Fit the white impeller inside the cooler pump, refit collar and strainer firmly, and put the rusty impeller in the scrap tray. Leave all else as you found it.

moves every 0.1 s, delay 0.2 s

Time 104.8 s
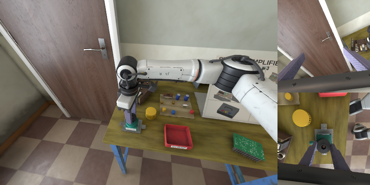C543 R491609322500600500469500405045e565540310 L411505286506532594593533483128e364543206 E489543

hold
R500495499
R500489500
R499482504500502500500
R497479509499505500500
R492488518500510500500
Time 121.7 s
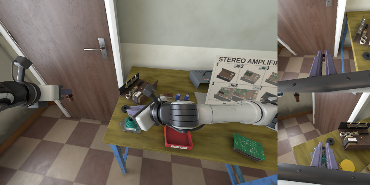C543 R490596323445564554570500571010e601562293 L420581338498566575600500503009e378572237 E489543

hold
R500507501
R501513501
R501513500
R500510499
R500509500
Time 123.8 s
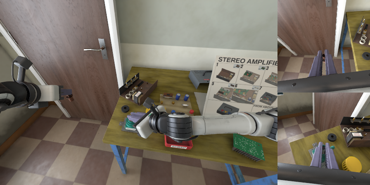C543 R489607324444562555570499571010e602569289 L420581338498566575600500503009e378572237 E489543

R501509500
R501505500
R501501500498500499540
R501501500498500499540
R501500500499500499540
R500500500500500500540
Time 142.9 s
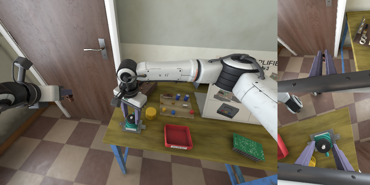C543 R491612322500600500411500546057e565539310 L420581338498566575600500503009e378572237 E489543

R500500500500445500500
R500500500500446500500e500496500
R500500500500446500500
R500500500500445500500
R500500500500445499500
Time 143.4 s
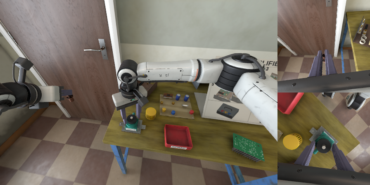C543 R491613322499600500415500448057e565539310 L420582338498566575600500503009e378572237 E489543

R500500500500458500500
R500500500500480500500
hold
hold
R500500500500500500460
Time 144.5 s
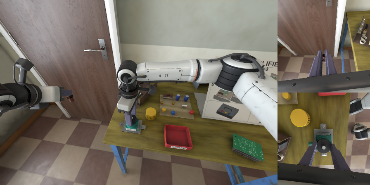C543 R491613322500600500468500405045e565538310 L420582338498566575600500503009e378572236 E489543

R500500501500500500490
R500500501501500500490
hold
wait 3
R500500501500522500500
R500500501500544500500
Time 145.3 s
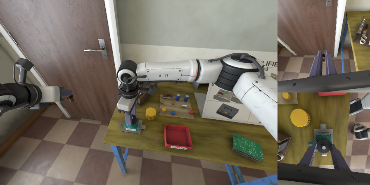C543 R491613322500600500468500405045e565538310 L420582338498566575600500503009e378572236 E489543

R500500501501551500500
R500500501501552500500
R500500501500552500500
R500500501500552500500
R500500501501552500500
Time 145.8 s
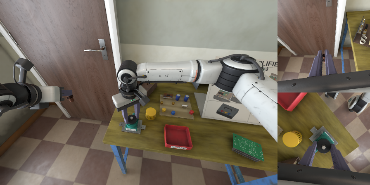C543 R491613322500600500409500458045e565539310 L420582338498566575600500503009e378572236 E489543

R500500501500552500500
R500500501500552500500
R499500501500552500500
R499500501500552500500
R499500501500552500500
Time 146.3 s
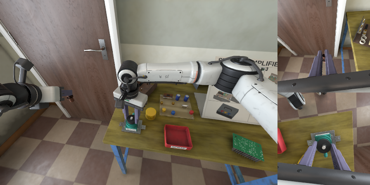C543 R491613322500600500415500553045e565541310 L420582338498566575600500503009e378572236 E489543

R499500501500552500500
R499500501500552500500e499500500
R499500501500552500500
R499500501500552500500
R499500501500552500500
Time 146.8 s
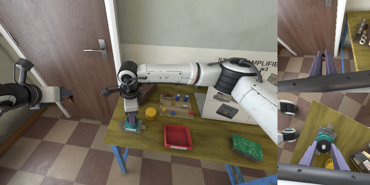C543 R491614322500600500498500600045e565542310 L420582338498566575600500503009e378572236 E489543

R499500501500552500500
R499500501500552500500
R499500501500552500500
R499500501500551500500
R499500501500551500500e500500500
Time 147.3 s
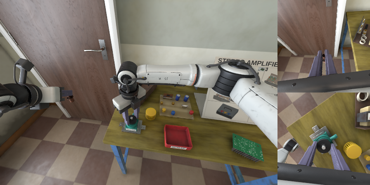C543 R491614322500600500582500557045e565543310 L420583338498566575600500503009e378572236 E489543

R499500502500552501500
R499500502500552501500
R500500502500552500500
R500500502500552500500
R500500501501552501500
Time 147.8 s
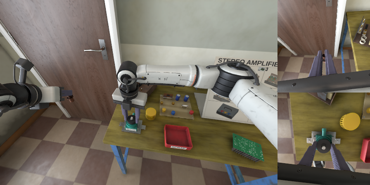C543 R491614322500600500593499463045e565544310 L420582338498566575600500503009e378572236 E489543

R500500501501549500500
R500500501500530500500
hold
R500500501501506500500
hold
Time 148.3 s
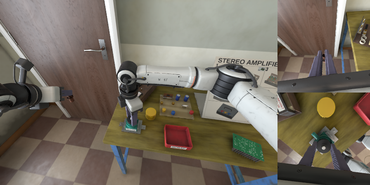C543 R491614322500600500546499411045e565546310 L420582338498566575600500503009e378572236 E489543

hold
hold
hold
R500500501501506501521
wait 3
R500500500501504500500
hold
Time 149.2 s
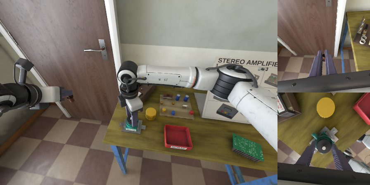C543 R491614322500600500544500410064e565546310 L420582338498566575600500503009e378572236 E489543

R500490500
R500472500500499500500
R507465502505488503520
R517471506512470507500
R525480509517459507500
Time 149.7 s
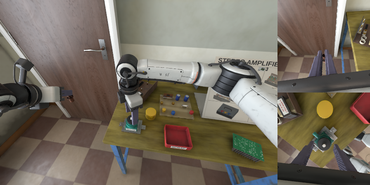C543 R491606323499600501545502411066e565544310 L420582338498566575600500503009e378572236 E489543

R527487509520456505500
R526495508523456503500e557497479
R526501508525456500500
R526506508527458497500
R526510508529460495500
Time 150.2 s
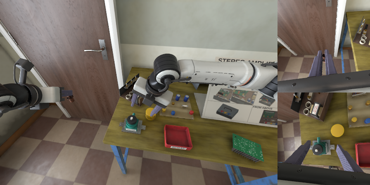C543 R505599327477593530592531474086e592540303 L420583338498566575600500503009e378573236 E489543

R526513508531462493500
R527517508533464490500
R521522506527472491500
R511528503515485495500
R504524502506494498500
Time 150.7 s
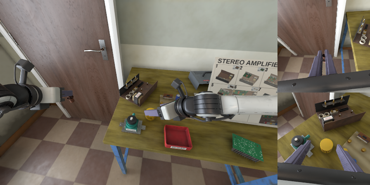C543 R519606331458573554584508554086e619544282 L420583338498566575600500503009e378572236 E489543

R501512501502499499500
hold
hold
hold
hold
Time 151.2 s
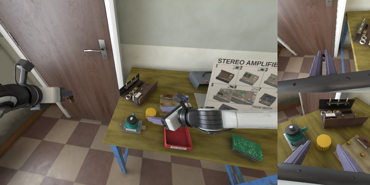C543 R521614332455569557578500562086e622548277 L420583338498566575600500503009e378572236 E489543

R495509507e495510506 Le500505503
R490519514e489515513
R487522516
R488519515
R492516511
R495510507
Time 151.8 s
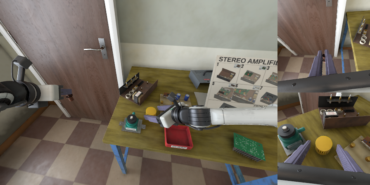C543 R517619337455569557578500562086e618550282 L420581338498566575600500503009e378572237 E489543

R498504503
R499501501
hold
R500500500500500500460
R500500500500500500460
R500500500500500500460
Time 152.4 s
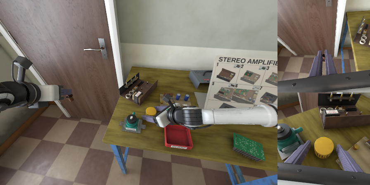C543 R515623340455569557579500562086e614554284 L420581338498566575600500503009e378572237 E489543

hold
R500500500500500500460
R500500500500500500460
R500500500500500500490
R500500500500500500490
R500500500500500500490
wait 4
R500486500
R500471500
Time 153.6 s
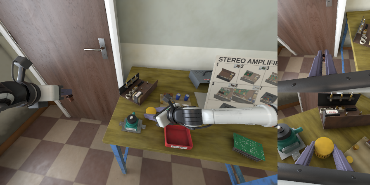C543 R515623340455569557579500562055e614554284 L420581338498566575600500503009e378572237 E489543

R500461500e506480500
R498457499e503478502
R488460493500498500500e499482506
R477467486500496500500
R468481480500495500500
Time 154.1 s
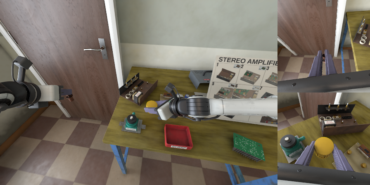C543 R514608340455569557579500562055e616546285 L420581338498566575600500503009e378572237 E489543

R462493476500495500500
R460500475500495500500e469509524
R461503476500495501500e468507522
R473510483500496501500
R487515491
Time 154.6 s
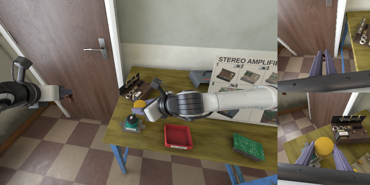C543 R497598329451569553573500568055e605546295 L420581338498566575600500503009e378572237 E489543

R496512497500499500500
R499504499
hold
hold
hold
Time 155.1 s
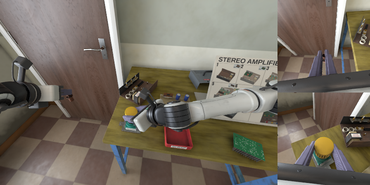C543 R489603324448569551570500571055e598550298 L420581338498566575600500503009e378572237 E489543

hold
R500506501501500501500
R500511501
R501512499503500503500
R502511498503500504500
R501509498
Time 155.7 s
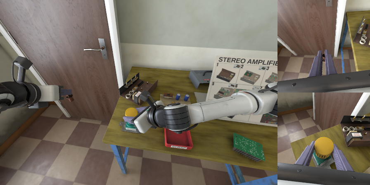C543 R489606324448568552570500571055e599552298 L420581338498566575600500503009e378572237 E489543

R500506500501500501500
R499503501
R499503502500500499500
R499503501498500497500
R499503500496500496500
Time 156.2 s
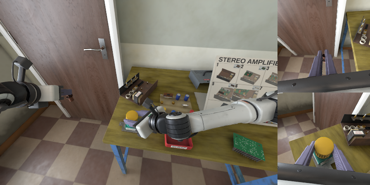C543 R489610324445564554570500571055e601557295 L420581338498566575600500503009e378572237 E489543

R499502500497500497500
hold
hold
R500506500
R500512500e498503500
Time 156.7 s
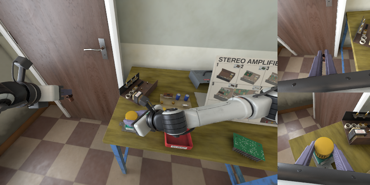C543 R489611324448569551570500571055e598555297 L420581338498566575600500503009e378572237 E489543

R501517500e499505499
R501521500
R501521500
hold
hold
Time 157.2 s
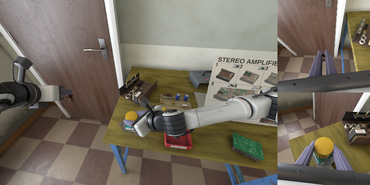C543 R489612325447567552570500571055e598555298 L420581338498566575600500503009e378572238 E489543

hold
R501513500
R501506500
R501501500
R501498500
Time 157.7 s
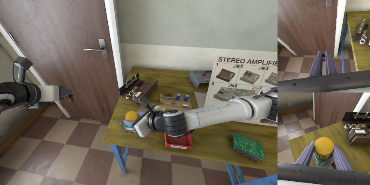C543 R489612325447567552570500571055e599555297 L420581338498566575600500503009e378572237 E489543

hold
R500497500
hold
hold
R501499500
R501500500498500498535
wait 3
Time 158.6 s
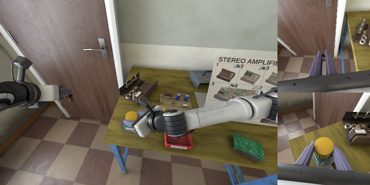C543 R489612324448568552570500571055e599555297 L420581338498566575600500503009e378572237 E489543

hold
hold
R501500498
R506491493
R513480488
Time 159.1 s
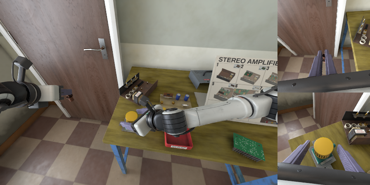C543 R489611324448569551570500571090e598555297 L420581338498566575600500503009e378572237 E489543

R522473488e523481490
R529471492e531476483
R535478504500500500500e536477474
R538487517e539480467
R540492523
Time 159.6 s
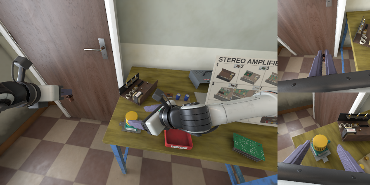C543 R500599320448569551570500571090e608547292 L420581338498566575600500503009e378572237 E489543

R541492524
R541491523
R541490523
R541491524
R539491523
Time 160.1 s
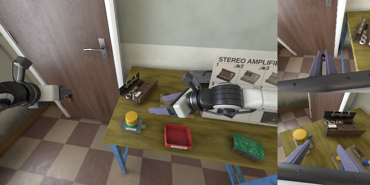C543 R523594332448569551570500571090e626538273 L420581338498566575600500503009e378572237 E489543

R532493518
R524495513
R513498507
hold
R500500501
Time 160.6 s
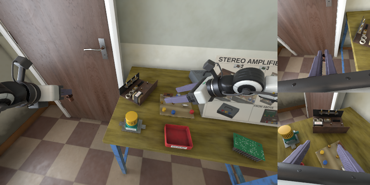C543 R540590342448569551570500571090e632536260 L420581338498566575600500503009e378572237 E489543

hold
R500500500 B500500499
B498500492
B496500479
R501500499 L501500500 B494500464
B491500450
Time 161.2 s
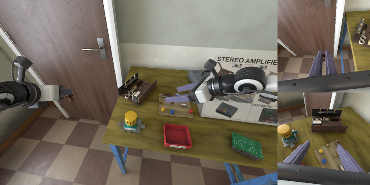C543 R540590342449569551570500571090e632536261 L420581338498566575600500503009e378572236 E489543

B489501440
R501500499 L501499500 B488501434
B488501430
L501500500500501500500 B487501430
B488501433
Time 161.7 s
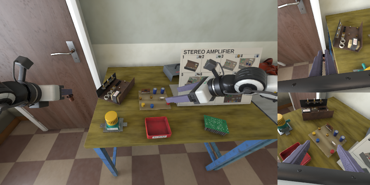C543 R541590342448569551570500571090e631536263 L420581339498566575600500503009e378572235 E489543

B489500440
L499500500 B491500450
B494500463
B496501477
R498500501 L498501500
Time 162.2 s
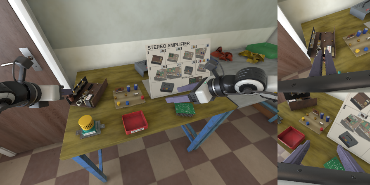C543 R541590342448569551570500571090e631536261 L420581338498566575600500502009e378572236 E489543

L498500499
hold
hold
L501500500500499500500
hold
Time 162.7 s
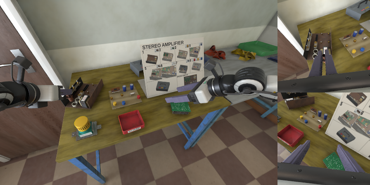C543 R540590342448569551570500571090e632536259 L420581338499566575600500502009e378572237 E489543

L500500500
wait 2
L503499499500501500500
L517495495500506500500
L533489491500511500500
L544487488500515500500
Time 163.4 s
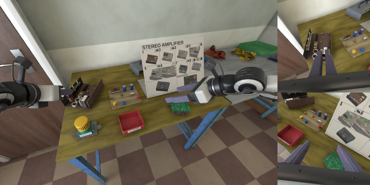C543 R540590342448569551570500571090e632536259 L420581338498566575600500502009e378572237 E489543

L551488485500518500500
L553493484500519500500
L553498484500520500500
L554504484500520499500
L554508483500519499500
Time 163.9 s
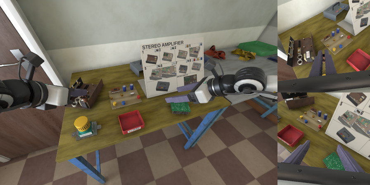C543 R540590342448569551570500571090e632536260 L444576331519566573597501474009e381572243 E489543

L553511483500519500500
L551512484499519500500
L543511486499516499500
L532508489500512499500
L518505493
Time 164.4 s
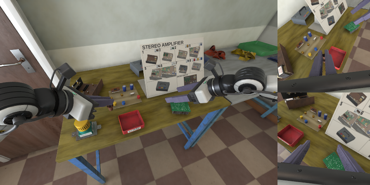C543 R540590342449569551570500571090e632536260 L473580322544566561581500441009e389576250 E489543

L506501498500502500500
hold
hold
L499500500
hold
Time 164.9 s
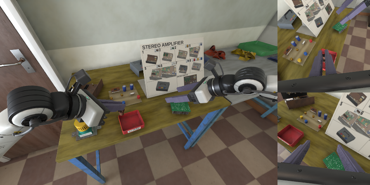C543 R540590342448569551570500571090e632536259 L483582319551566555573500432009e392578252 E489543

L499500500
L499500500
L499500500
hold
hold
L506511506
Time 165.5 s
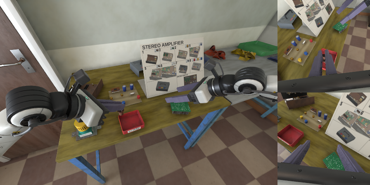C543 R540590342448569551570500571090e632536259 L482582319551566555574500432009e392578252 E489543

L512523512
L516531516
L517536517
L514541514
L509542509
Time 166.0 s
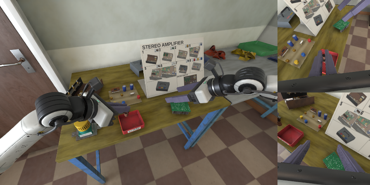C543 R540590342449569551570500571090e632536259 L487593324551566555573500432009e396582252 E489543

L504536504
L501527501
L499519499
L499512499500500500531
L500505500
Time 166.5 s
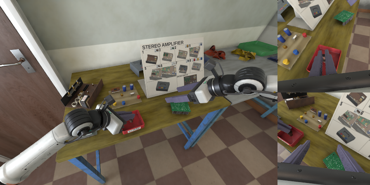C543 R540590342448569551570500571090e632536259 L491612328551566555574500432009e400590247 E489543

hold
L500500500
hold
hold
hold
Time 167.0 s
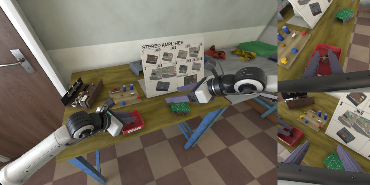C543 R540590342448569551570500571090e632536259 L491614328551566555574500432039e400590246 E489543

hold
L497488497
L494476494
L490467489
L486464485
L482465481
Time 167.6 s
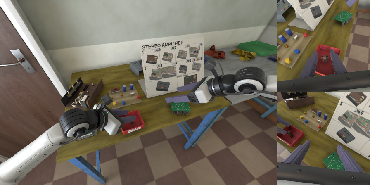C543 R540590342448569551570500571090e632536259 L489607326551566555574500432040e398589246 E489543

L481470479
L484476482
L489482487
L494491493
hold
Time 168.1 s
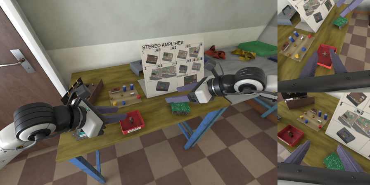C543 R540590342448569551570500571090e632536260 L480590316551566556574500432040e389582244 E489543

hold
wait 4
L500500501
hold
hold
hold
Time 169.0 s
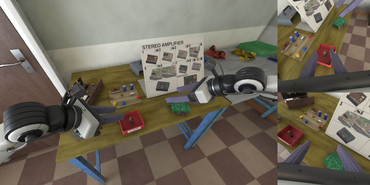C543 R540590342448569551570500571090e632536259 L479589315551566555574500432040e388580244 E489543

hold
hold
hold
hold
hold
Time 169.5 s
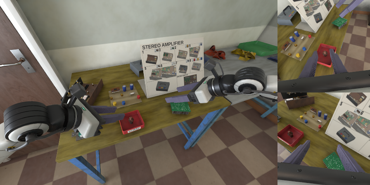C543 R540590342448569551570500571090e632536259 L479589315551566555574500432040e388580244 E489543

hold
hold
hold
hold
hold
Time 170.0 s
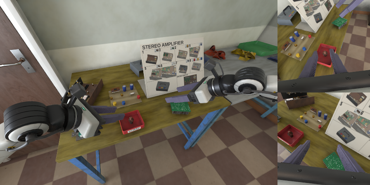C543 R540590342448569551570500571090e632536259 L479589315551566555574500432040e388580244 E489543

done
